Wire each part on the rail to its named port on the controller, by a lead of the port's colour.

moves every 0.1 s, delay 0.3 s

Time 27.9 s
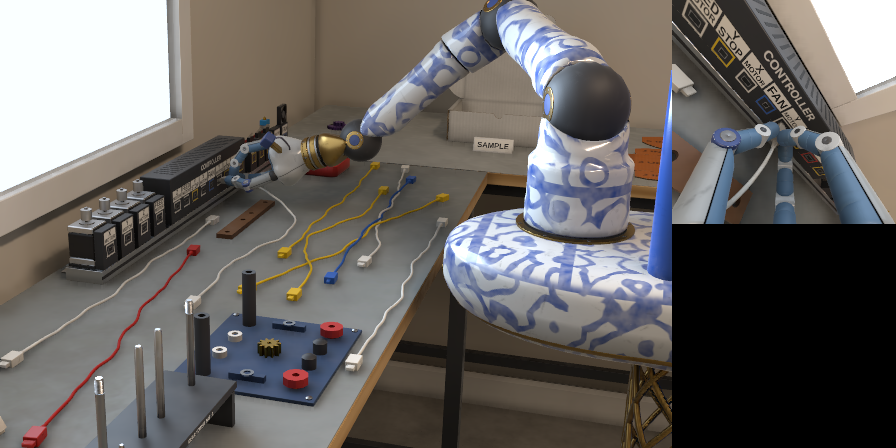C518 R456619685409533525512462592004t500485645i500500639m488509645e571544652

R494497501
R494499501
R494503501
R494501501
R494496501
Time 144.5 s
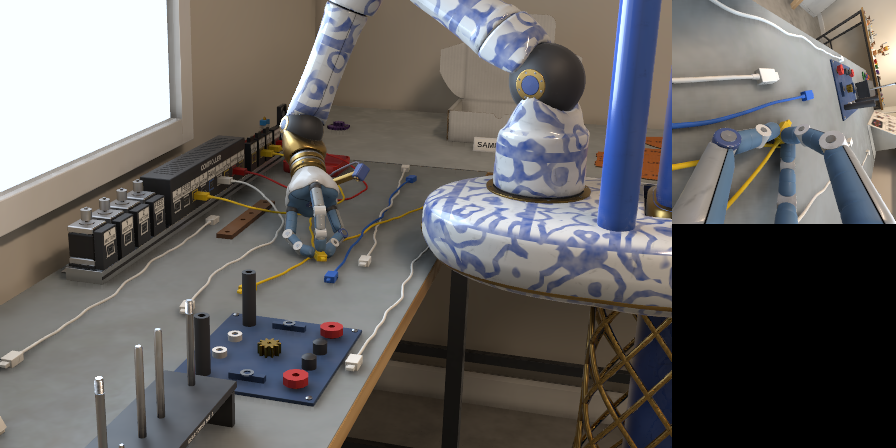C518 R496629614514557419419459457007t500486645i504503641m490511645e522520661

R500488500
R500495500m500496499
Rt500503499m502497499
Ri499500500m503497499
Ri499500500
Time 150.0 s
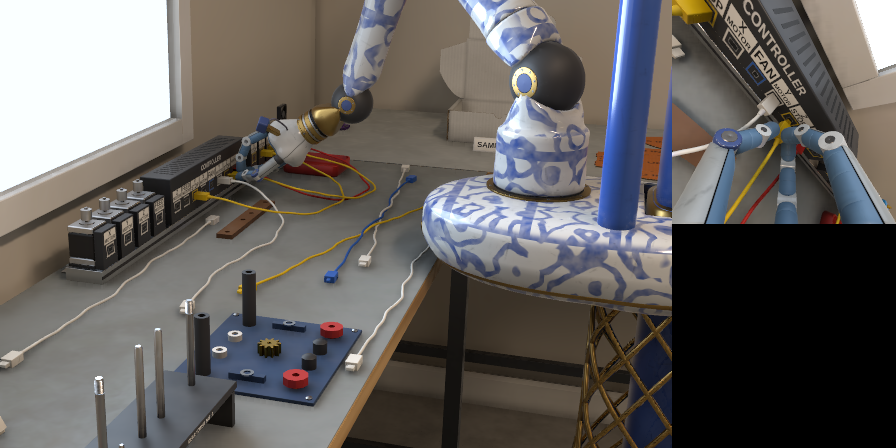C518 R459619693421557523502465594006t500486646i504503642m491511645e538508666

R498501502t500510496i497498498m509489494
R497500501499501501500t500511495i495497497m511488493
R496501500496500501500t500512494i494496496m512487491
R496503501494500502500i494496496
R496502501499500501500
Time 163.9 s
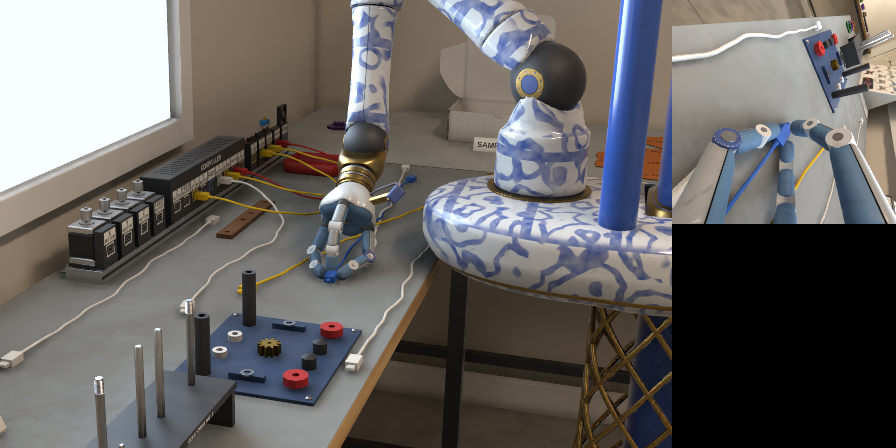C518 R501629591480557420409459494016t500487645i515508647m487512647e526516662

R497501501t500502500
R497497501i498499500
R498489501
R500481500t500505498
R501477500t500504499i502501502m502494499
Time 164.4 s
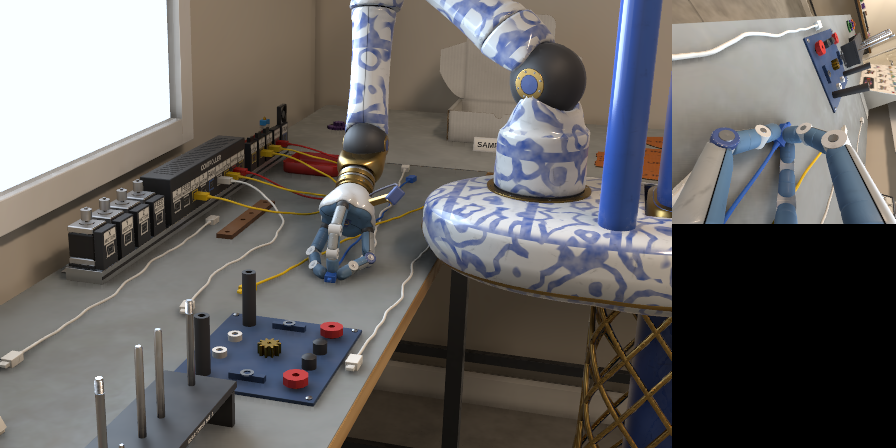C518 R501629591479558421409459494008t500486644i506503641m489511645e526515662

R500480500t500502500i505503503m498496501
R500488500
R500495499t500502499m501496499
Rt500503499i500500501m504496498
R500500500
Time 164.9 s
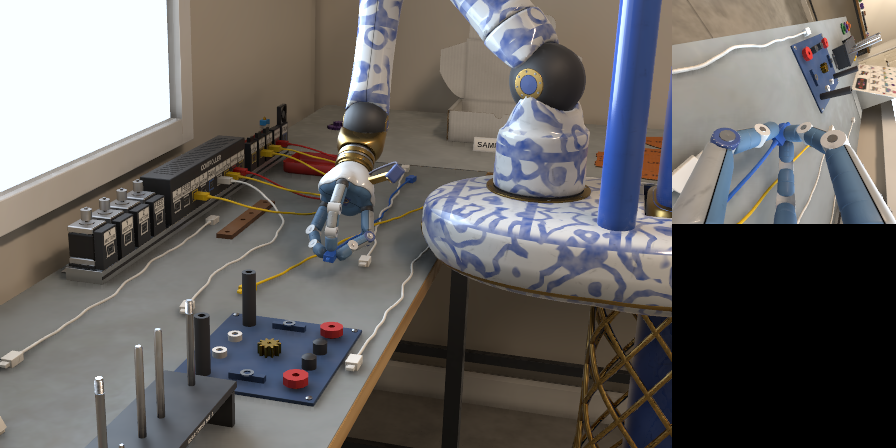C518 R501620591479558421409459494013t500484646i509505644m487510647e531506657

hold
hold
R498498505499503500500t500505498i499499499e504500506
R495496511499506500500t500506497i498499498m505495497e508499509
R491493520498511500500i497499498
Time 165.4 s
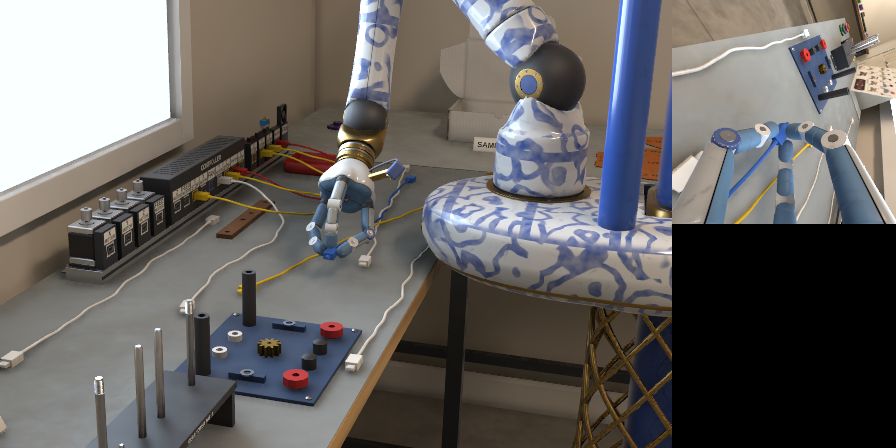C518 R501620591479558421409459494012t500485646i509505645m487510646e531506657

R488491526497515501500i498499499m506494497
R487489531497518501500t500505498
R486488533497520501500
R484489534497520502500
R482490535497520502500
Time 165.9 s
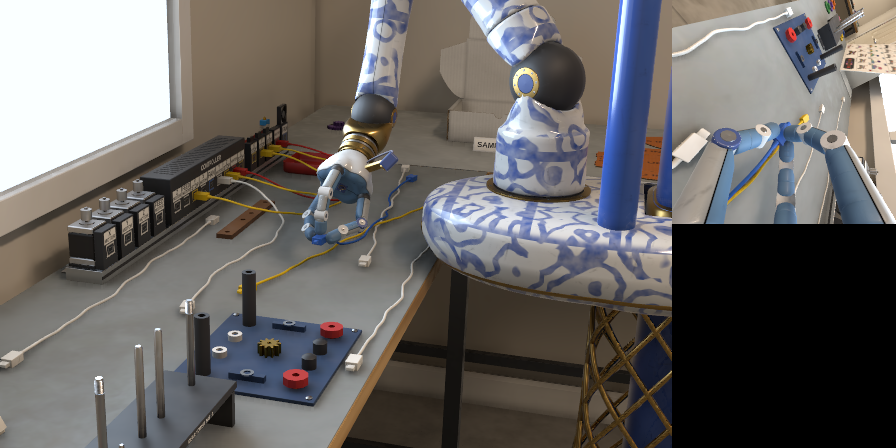C518 R496617600465555424410459512010t500486645i507504643m488511646e536505661

R482493535498520501500t500506497i499499499
R482495535498521501500t500507497i497498498m507492496
R482498534499520500500t500509496i496497497m509491495
R483499534500520500500t500510495i495497497m510490494
R483499534500521500500t500510495i495497497m511488493
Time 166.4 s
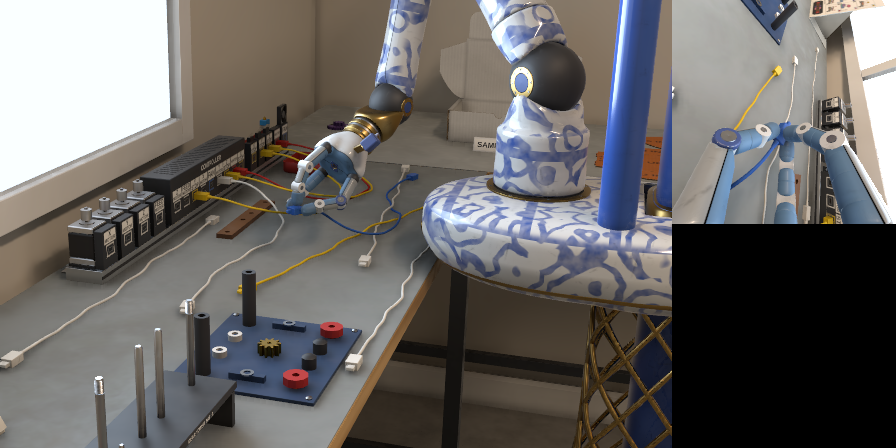C518 R487612619439551439421458544009t500486645i506504643m488511646e545501664

R484499533500521500500t500511494i495497497m512487491
R485500532500521499500
R485500532500521499500i496498498
R485500534501520499500m512487492
R484501537501520499500
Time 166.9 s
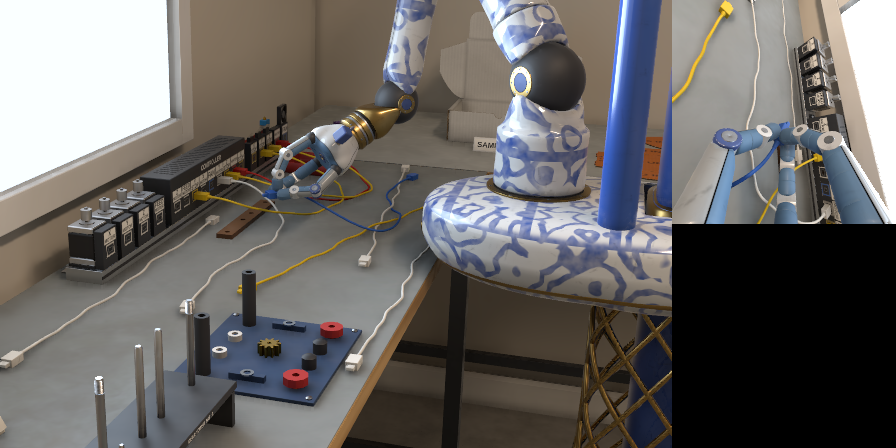C518 R478611637422551464442459570005t500487645i503501641m489511646e548501666

R480502541500520497500
R476502545500519496500
R474504543500519496500
R475507537500519496500t500512494i497498498m512486491
R478511525500519496500
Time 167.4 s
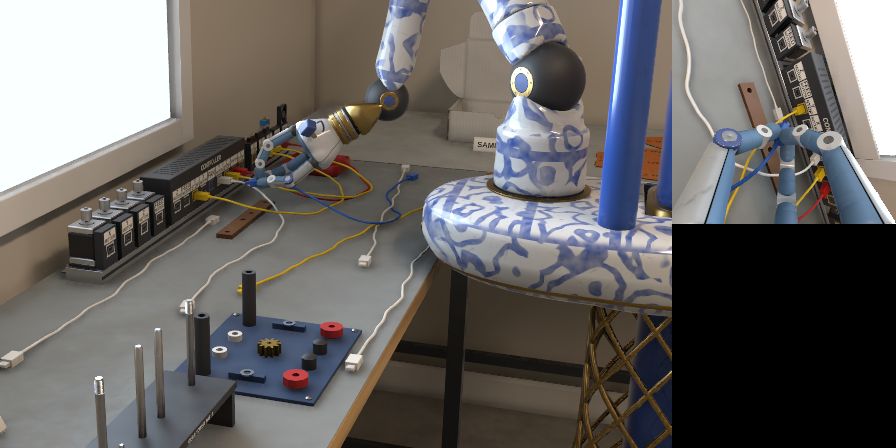C518 R469612658416554493468461586005t500487645i503501641m489511646e546501664

R481514515500517496500
R487513506500513497500
R492509501500509498500
R496504499i498498499
Rt500510494i500499500m509487493
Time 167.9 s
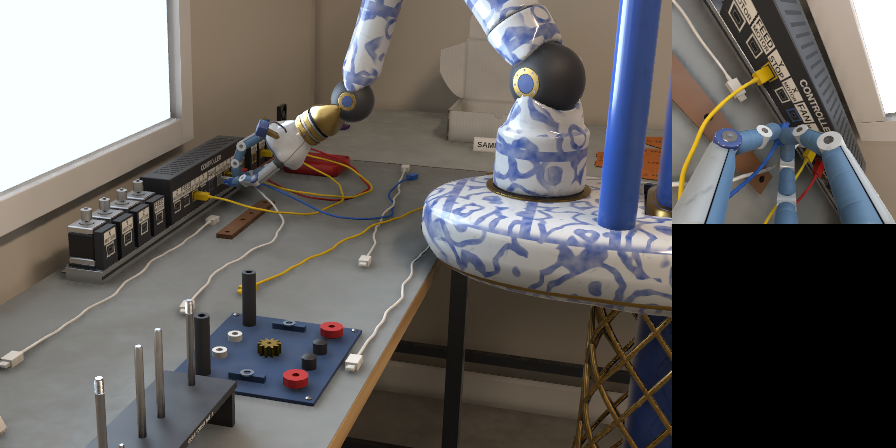C518 R458618674422559518494463593005t500487645i503501641m489511646e537503661

Rt500508496i503501502m507488495
R500500500
hold
Rt500504499i500501500m508491495
Rt500503499i501501500m506491496
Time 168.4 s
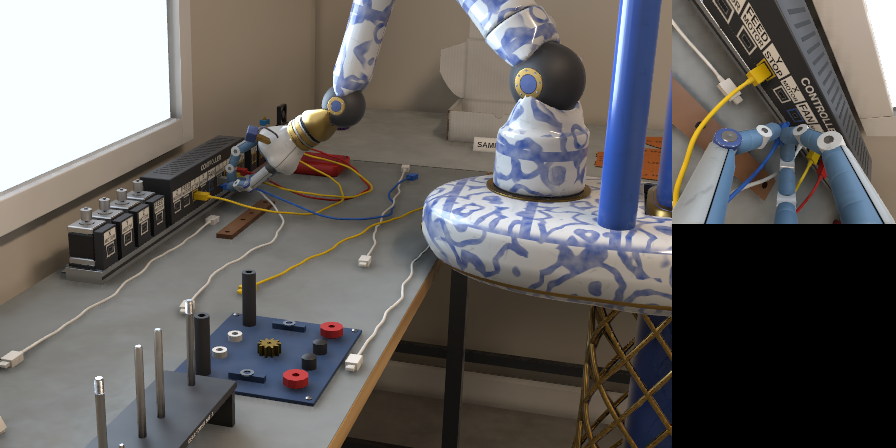C518 R457619674423560523498463593006t500487645i504502642m489511647e533505658

Ri500501500
hold
R499500500500501500500
R495500502500502500500
R492499504500502499500
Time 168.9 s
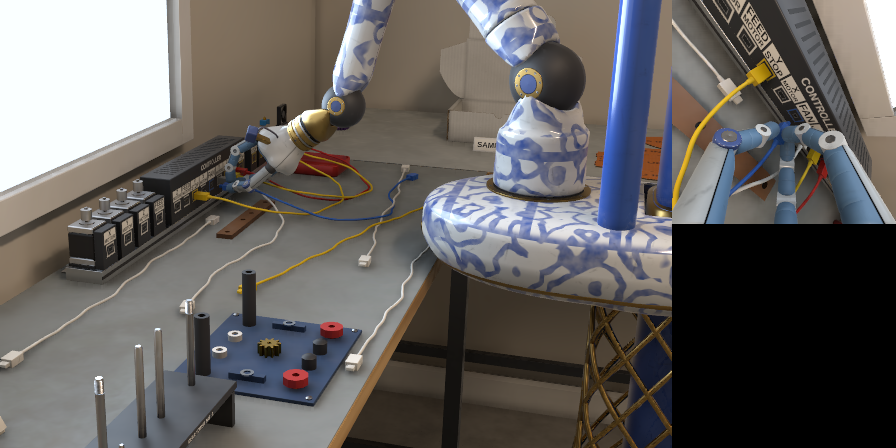C518 R457619674423560523498463593008t500485646i505503643m489511646e533505658

R491499504500502499500
R492499502
R495499500
R497499500
R498500501
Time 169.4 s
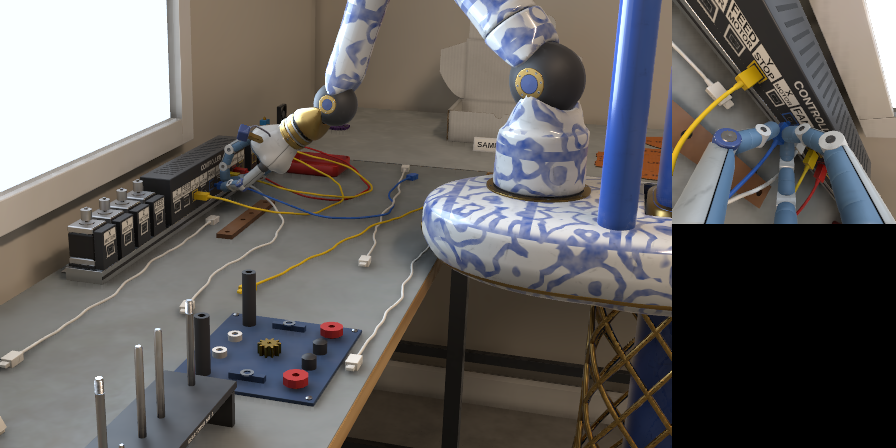C518 R453619675425561525501463593008t500485646i505503643m489511646e531505656

R498502502
R497501502t500507497i499499499m508492495
R496500501499500501500t500508496i497498498m509491494
R496501501496500502500t500509496i496497497m511490493
R496502502495500502500t500510495i495497497m512489492
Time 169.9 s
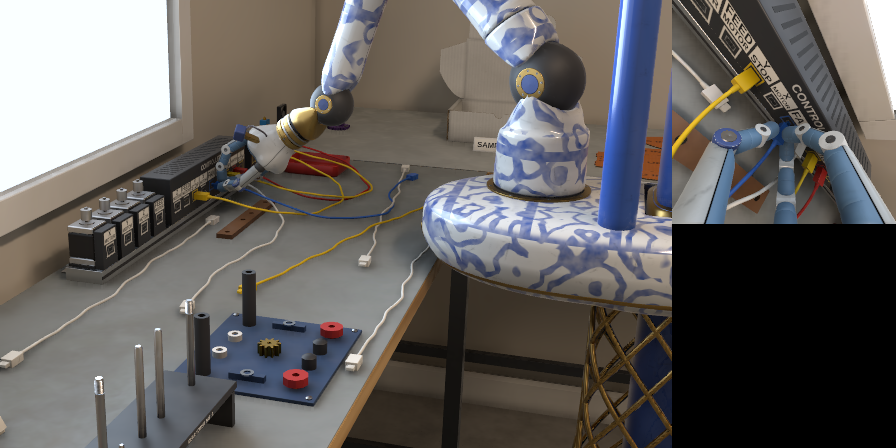C518 R453619676425561525501463593008t500485646i505503643m489510646e531506656

R496501501499500500500t500511495i494496497m513488492
R496500500504500499500t500512494i493496496m514488491
R496500500505499499500
hold
hold
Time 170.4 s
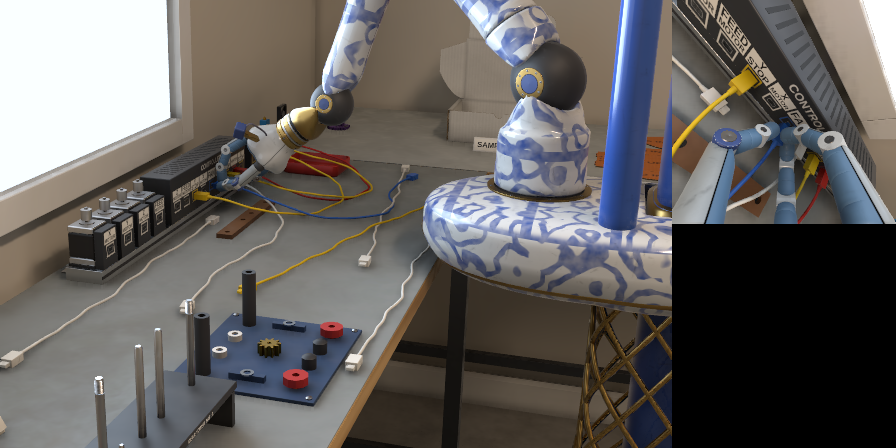C518 R452619676424561523502466594006t500486645i503502641m490510646e532506659

hold
R498501500500501506500t500513494i493496495m515487490
R499502500500501513500i492495495m516486489
R499503501500500516500
R499502501500499516500i492495495
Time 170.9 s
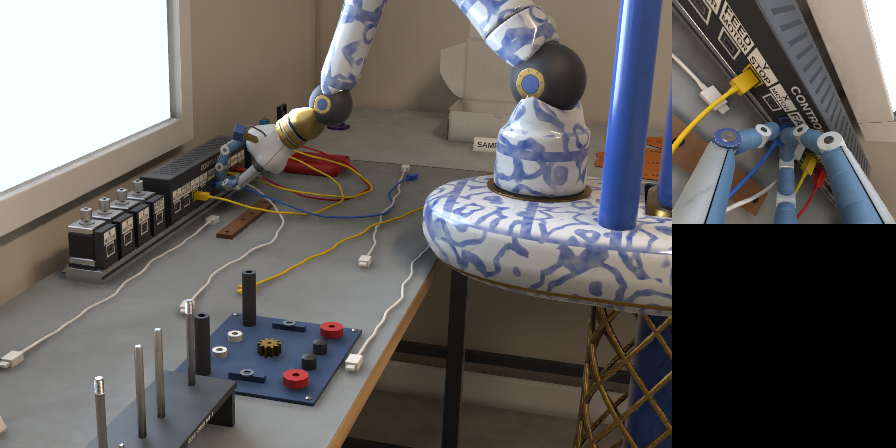C518 R452619676424560525501463593006t500486645i503502641m490510646e531506657

R499502501500499516500
R499502501499500516500
R499503501495500512500
R498504502492500507500
R497501501495499503500
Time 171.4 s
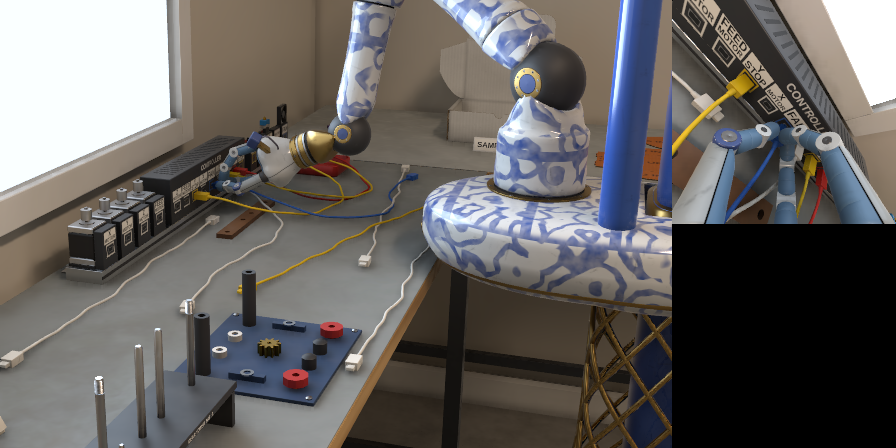C518 R453619676411538525511464593004t500486646i502501641m491510646e529515666

R496498501501499500500
R496500499510500498500t500514493m515486489
R495503499515500497500
R495501500
R495497501500500500500
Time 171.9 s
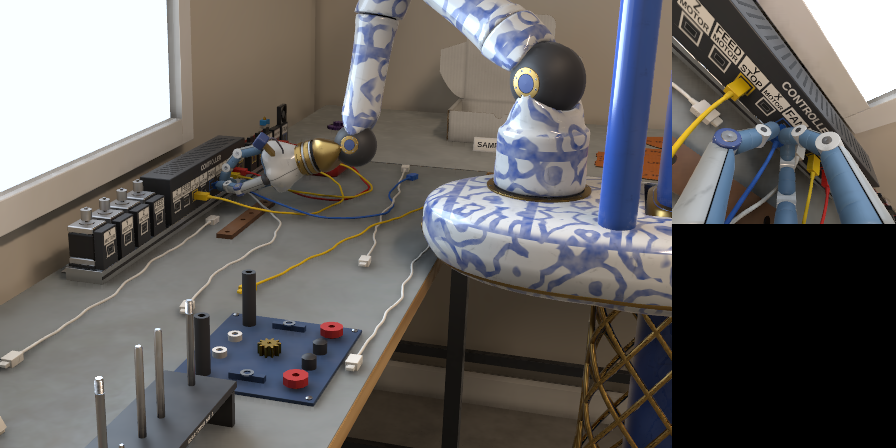C518 R453619676409533524513469594004t500486646i502500641m491510645e529520670

R496499502493500502500
R496503503490500503500
R496502502495499502500
R496499501501499500500
R496498500
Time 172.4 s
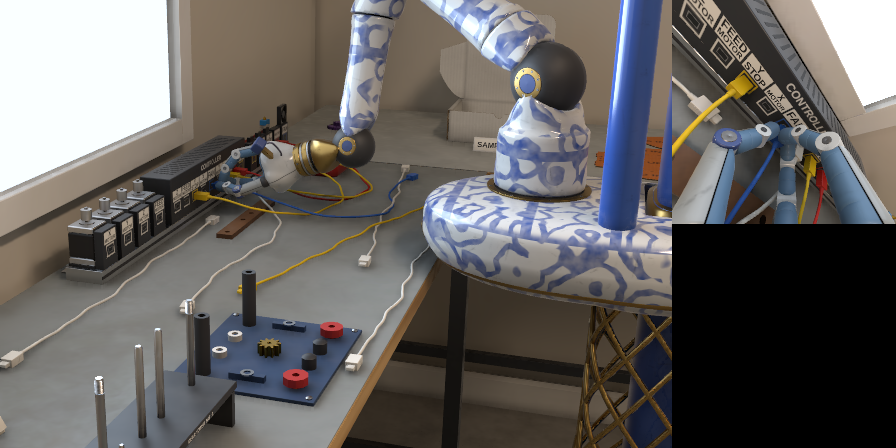C518 R453620676409533525513466593004t500486646i502500641m492510645e528521669

hold
R496499501
hold
hold
R496502502495500502500
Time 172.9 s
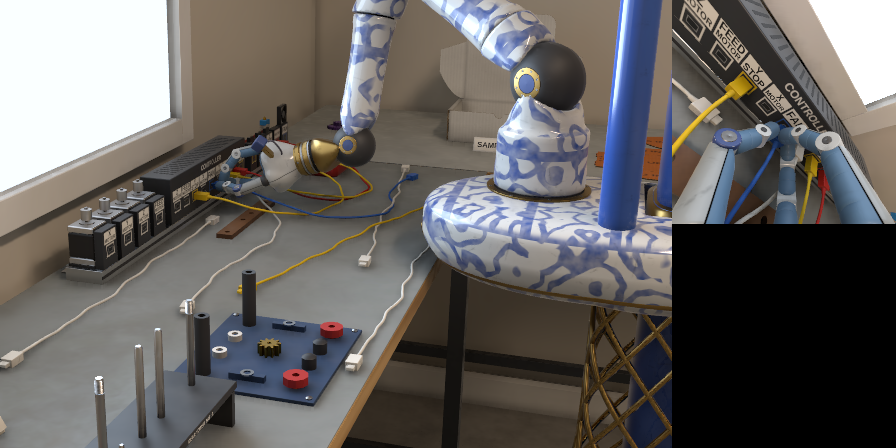C518 R453619676409533525513466593004t500486646i502500641m491510645e528520669

R496503503491500503500
R495501503
R495498502501500500500
R494499501506500499500
R495502500509500498500
R495503500511500498500
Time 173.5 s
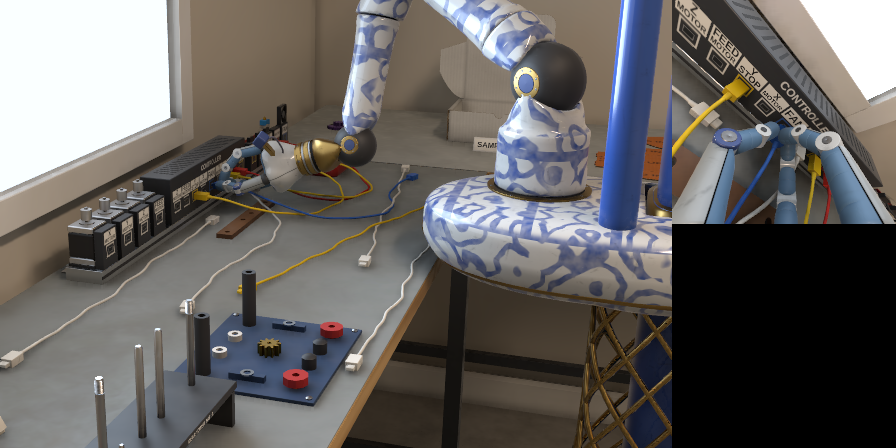C518 R453619676408533523514472595004t500486646i502500641m492510645e530520671

R494503500510499498500
R494500501505500499500
R495498502499500500500
R495498503495500502500
R495500503493500502500
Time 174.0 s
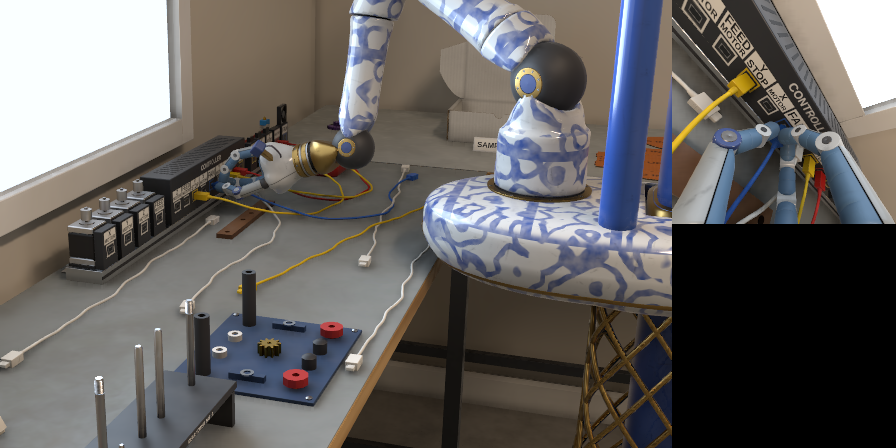C518 R452620675409533527512458590004t500486646i502500641m491510645e527520668

hold
R495500502498499501500
hold
hold
hold
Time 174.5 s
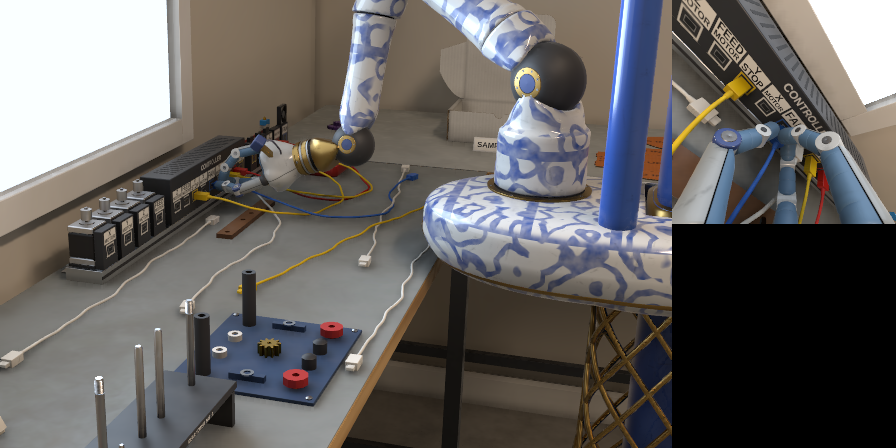C518 R452619676409533525513465593004t500486646i502500641m492510645e528520669

R495504503493500503500
R495506504487500504500
R495503504491500503500
R494498502500500500500
R494499501507500499500
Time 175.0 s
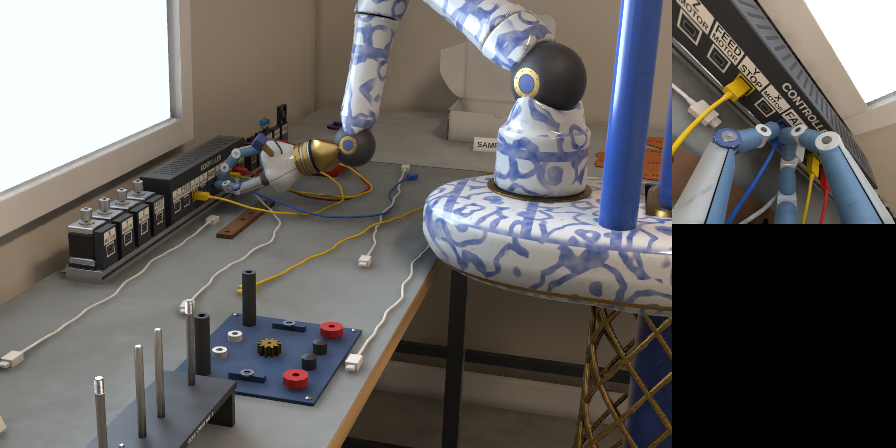C518 R452620676408532522514475596004t500486646i503500641m493511645e530521672

R494502501510500498500
R494505501510500497500
R494504501510500497500
R494501501505500499500
R494497502498500501500
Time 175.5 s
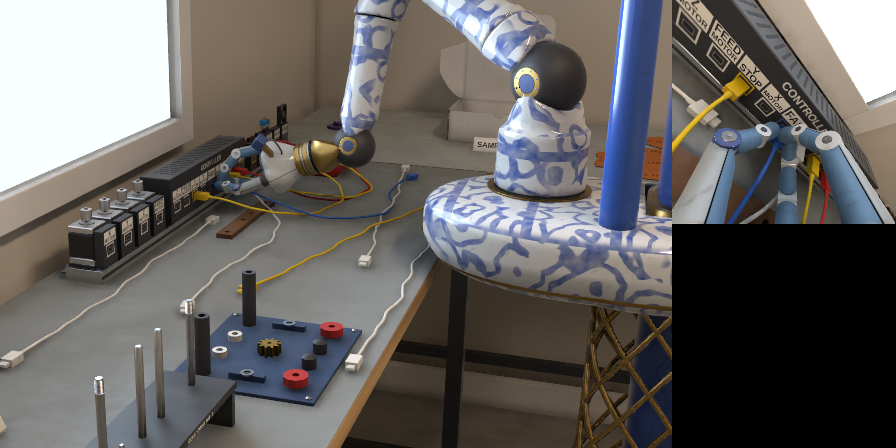C518 R452620676409532524513467594004t500486646i503500641m493511645e529521671

R494498503494500502500
R495500503493500502500
hold
hold
hold
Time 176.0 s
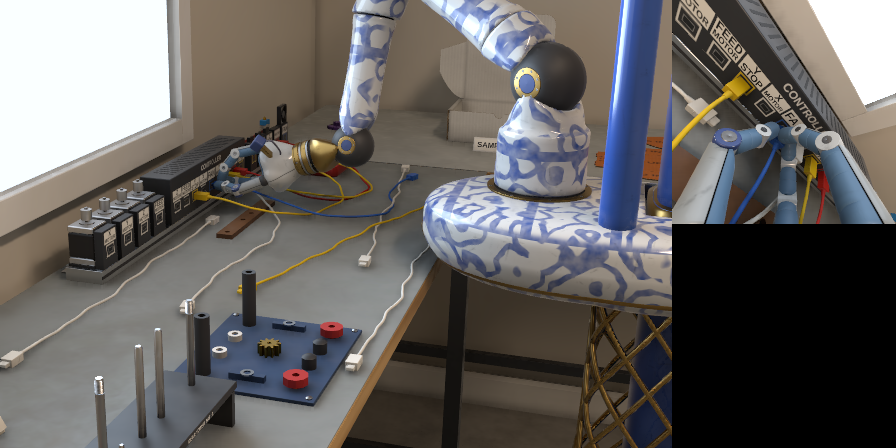C518 R452619676409533525513467593004t500486645i503500641m493511645e528520669

R495505503498500501500
R495507503496500502500
R494503503
R494499503
R494501503
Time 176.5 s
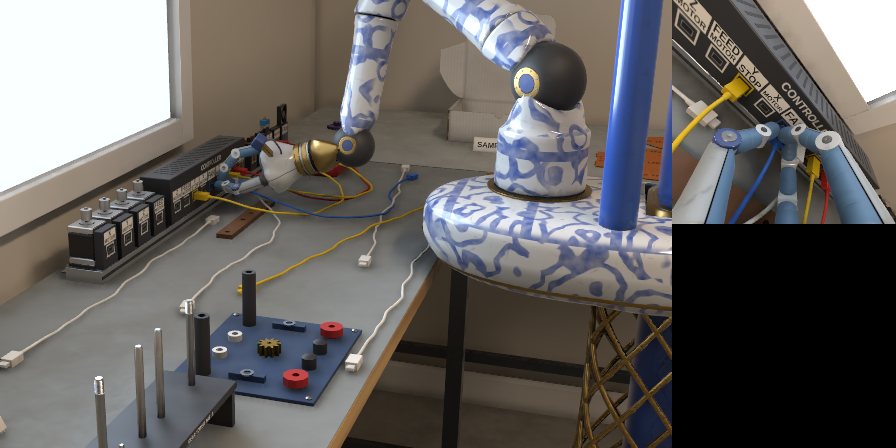C518 R452620676408532523514471595004t500486645i503500641m494511644e529521671

R494505503
R494502503
R493498503
hold
R494500503
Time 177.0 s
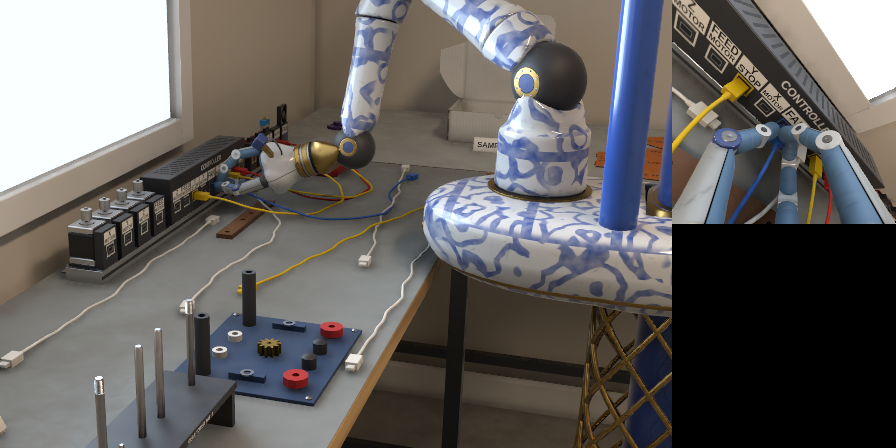C518 R452620676408532523514473595005t500486645i504499642m494511644e530522672

hold
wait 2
R494505503499500500500
R494506503497500501500
R494503503
R494499503
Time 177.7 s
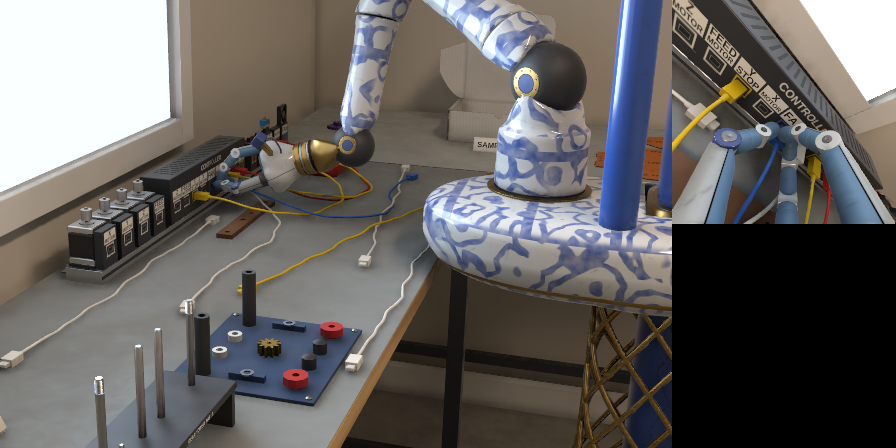C518 R452620676408532523514473595004t500486645i503499641m494511644e530521671

R494502503
R494505503
R494503503
R493499502
hold
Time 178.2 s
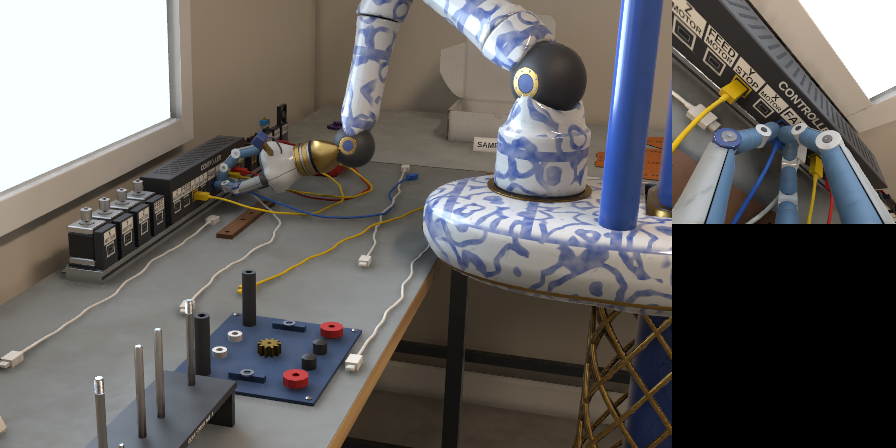C518 R452620676408532522514475596005t500486645i504499641m494511644e530522672

hold
R494501503
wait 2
R494504503499500501500
R494506503
R493503503
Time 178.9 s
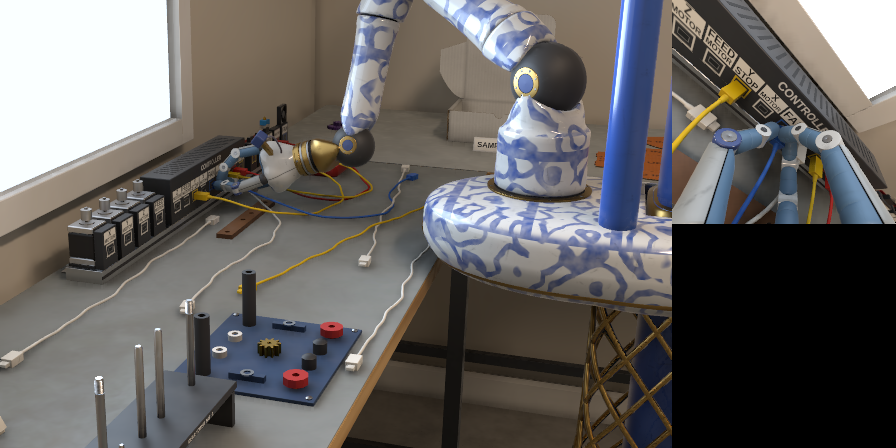C518 R452620676408532522514476596005t500486645i504499641m494511644e530522672

R493499502499500500500
R493502502e497501497
R493506503
R493503502
R493499503
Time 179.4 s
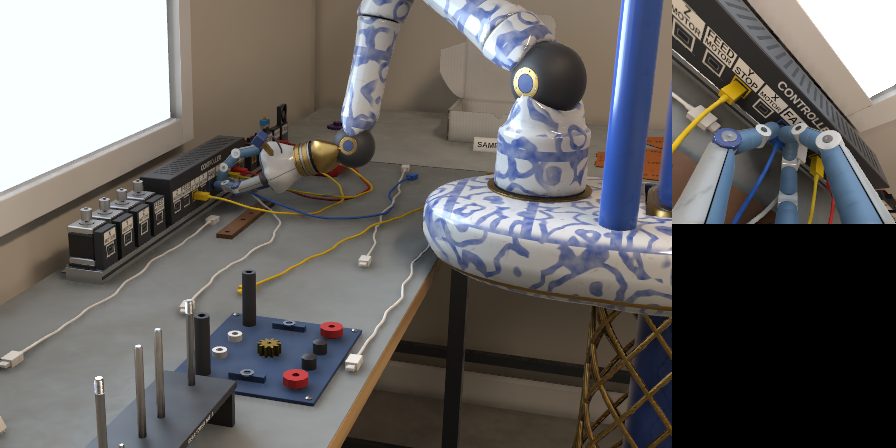C518 R452620676408532521514477596005t500486645i504499641m494511644e531522673

R494501503
R494505502
R494503502
R494499502
hold
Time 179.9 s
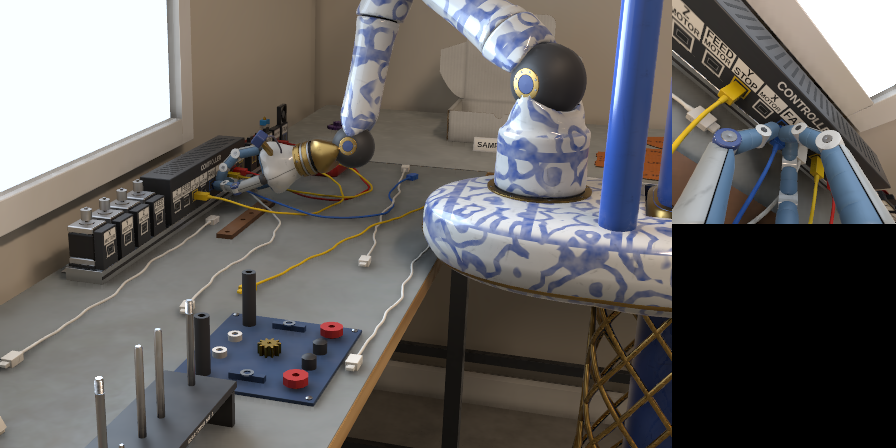C518 R452620676408532521514477596005t500486645i504499642m495511644e530522672

hold
R494501503
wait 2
R494505503498499501500
R494507503496499501500
R494503503497500501500
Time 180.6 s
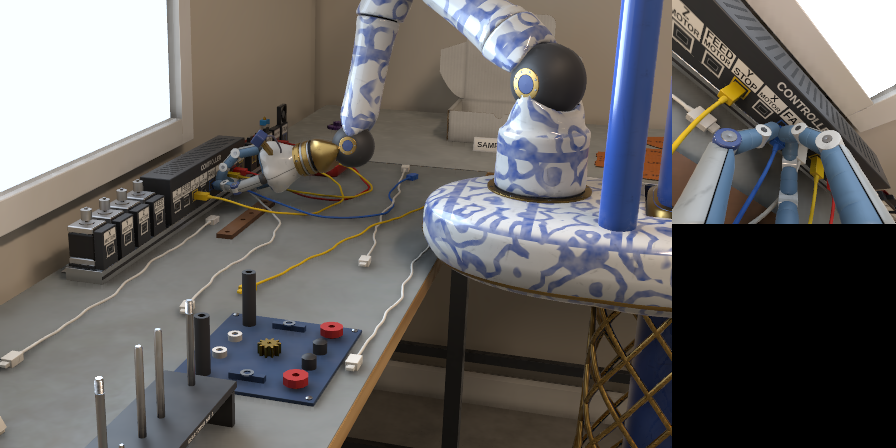C518 R452620676408532521514477596005t500486645i504499642m495511644e530522672

R493499502
R493501502
R493505502
R494502502
R493499502
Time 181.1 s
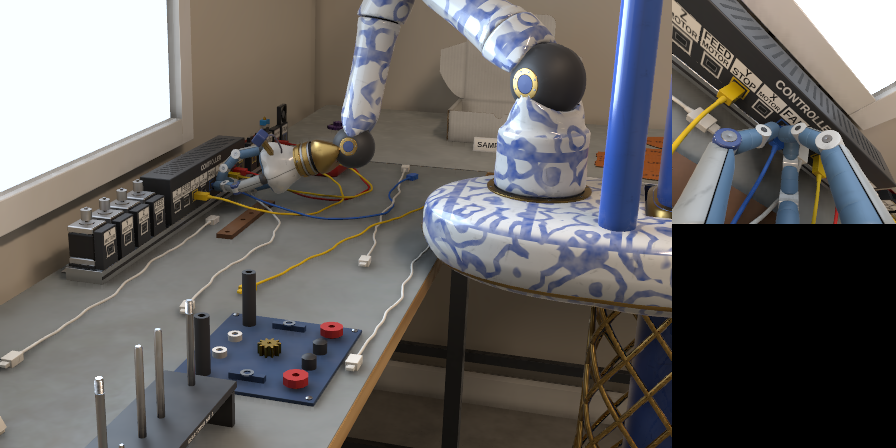C518 R451620677407532520515481597004t500486645i504499641m497511643e531522673

R495501501
R498504501t500511495i491499495m507489494
R499501502
R499496502t500512494
Rm508488493
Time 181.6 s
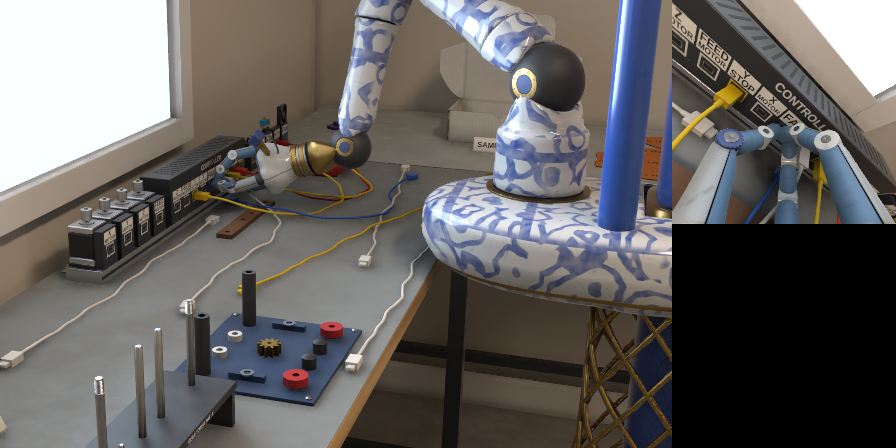C518 R450621677407532520515481597000t500489644i503498641m499508642e531523673

R500499501t500513494
Rt500513493
Ri490498494
Rt500514493m508488492
hold
hold
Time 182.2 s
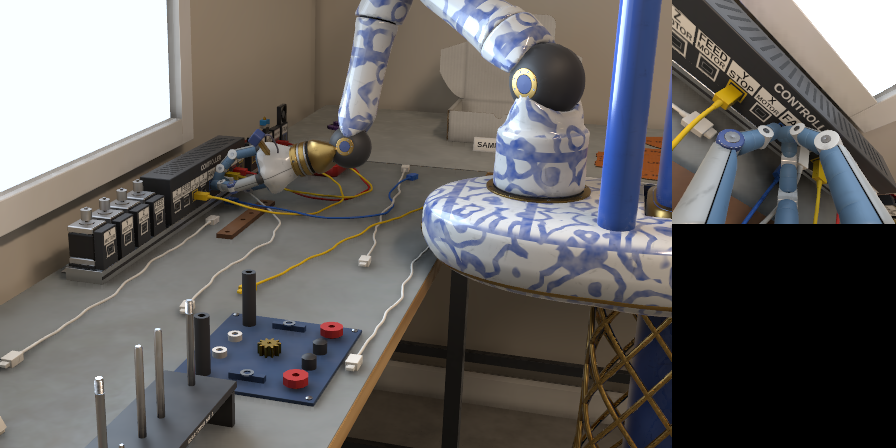C518 R450620677407531520515481597000t500489646i503498641m500508643e531523673

hold
R500500500i489498494
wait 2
Rm509487492
hold
Ri489497494
Rt500513493i490498494m508488492
Rt500506496i497502498m501493496
Rt500496499i509509503m490499501
Rt500491501i515512505m483503504
Rm482503504
Rm485505503
Ri507506503m488504502
Rt500499500i508506503
Ri509506504
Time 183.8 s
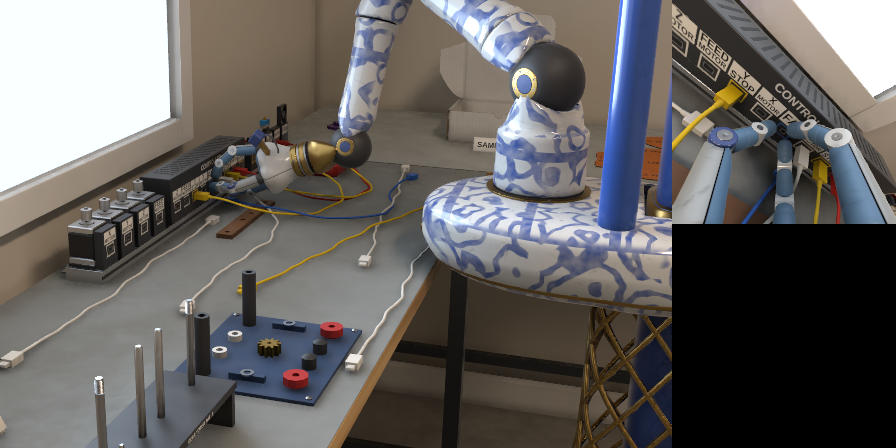C518 R450620677407532520514481597018t500481646i512506644m485509646e531523673

Ri509507504
Ri510507504m499501501
R500500501i511507504
R501499500i511508505m501500500
R502498500i511508505m502499500
R503497499501500499500i510507504m502499499
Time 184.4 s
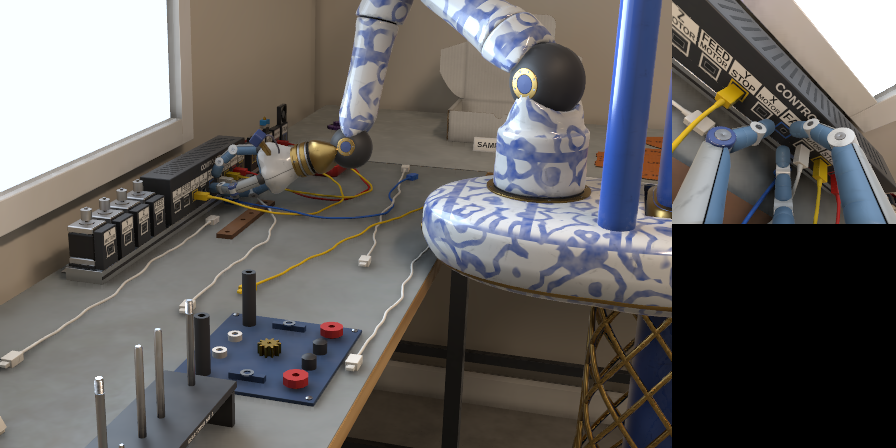C518 R451620677407532520514481597027t500479647i515509645m477512648e531523673

R506495499503500498500m502499500
R509494497505500496500m502500500
R512493496509499493500m502500500
R513492496512498490500i495497499
R513492496512498489500i493495498
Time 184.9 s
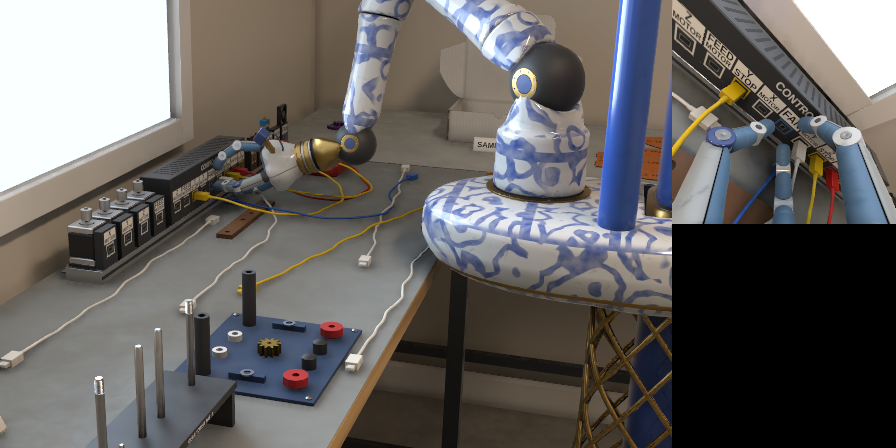C518 R453619676408533521514478597032t500479647i524515649m480511647e532521672

R511493496511498490500
R508495497508498493500i496497498
R505497498505499495500
hold
hold
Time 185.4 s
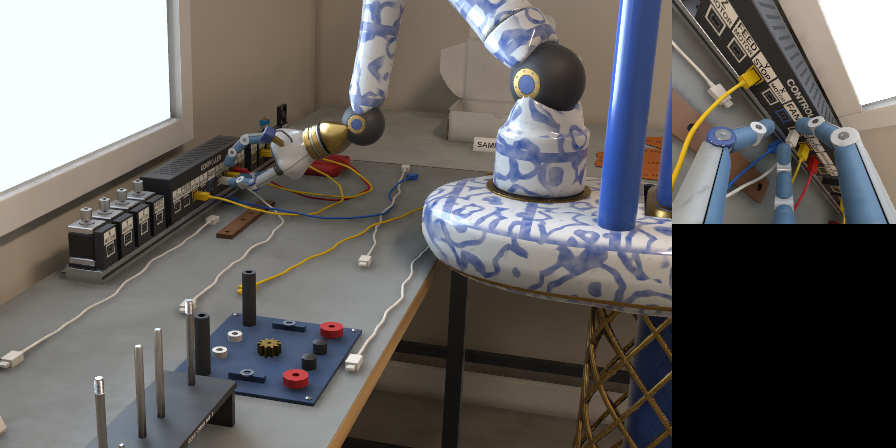C518 R459616674413544525505458591028t500479647i520512647m481511647e532510663

hold
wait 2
R500501501500502499500
R500502502500505499500
R499504503499509498500
R499506503499513497500
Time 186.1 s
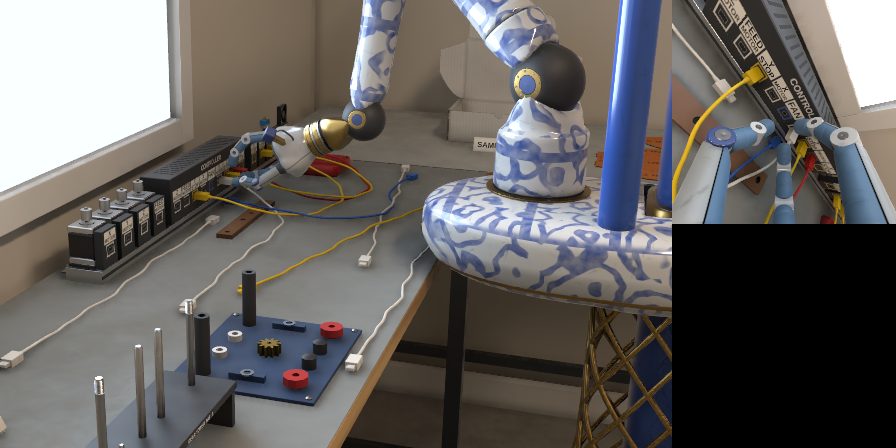C518 R460615674415546526503456590027t500479647i518511646m481511647e533508661

R500508504499516496500
R500508504498517496500
R499508505498518496500
R499508505498518496500
R500508505498517496500
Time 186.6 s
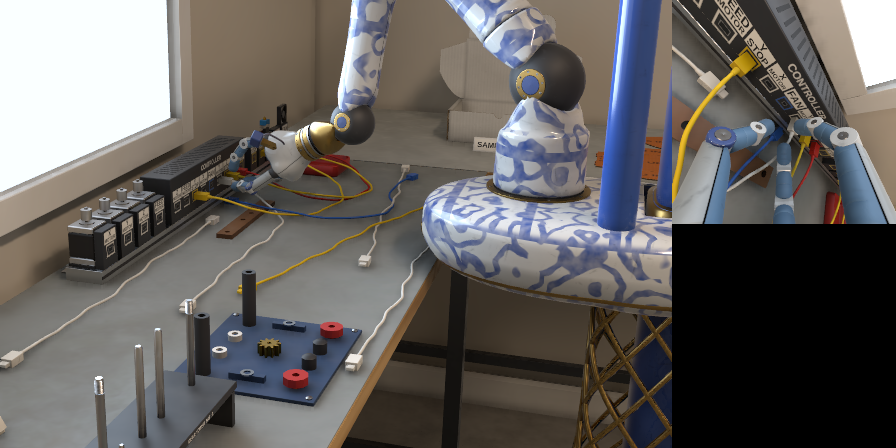C518 R460619676424550542520457588027t500479647i518511646m481511647e528508656

R500507504497515497500
R500505503498511498500
R500503502499507499500m499500500
R500502501499504499500
hold
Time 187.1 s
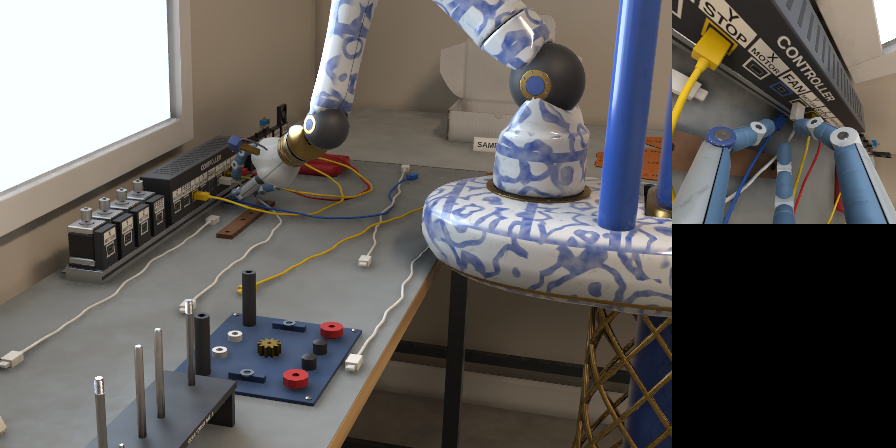C518 R460623679442556558542459581026t500479647i518511646m483510647e522510649

R500500500m497501501
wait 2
Rm497501501 B496501500
Rm496501501 B484503500
B468506500
B455509500
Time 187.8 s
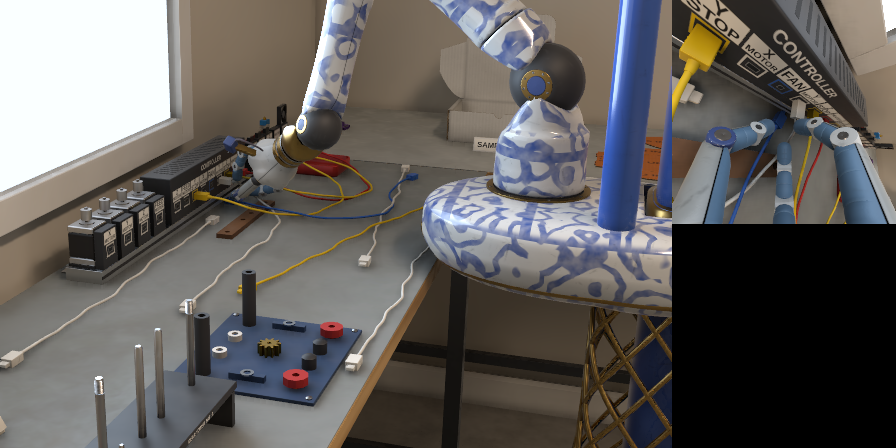C518 R460623680445558561545459579025t500479647i518511646m483510646e521510647

Rm499500500 B450510501
Rm501500500 B453509501
Rm502499500 B464507500
B479504500
hold
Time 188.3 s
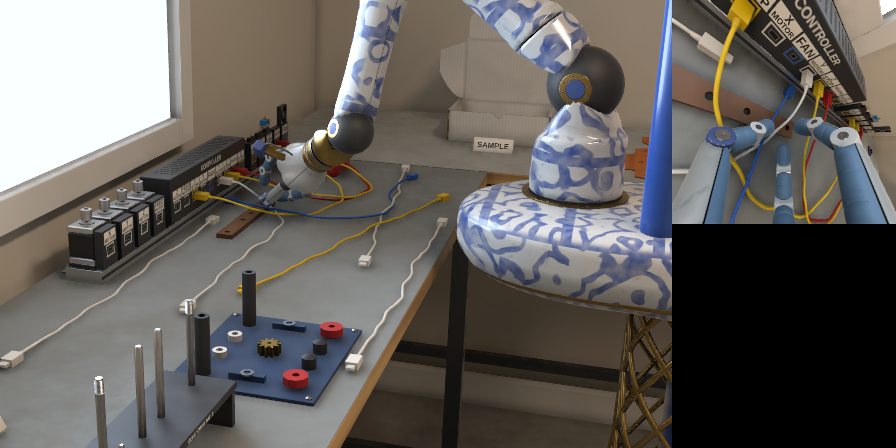C518 R476623672445558561545459579028t500479647i518511646m480511647e536510639

hold
hold
hold
hold
hold
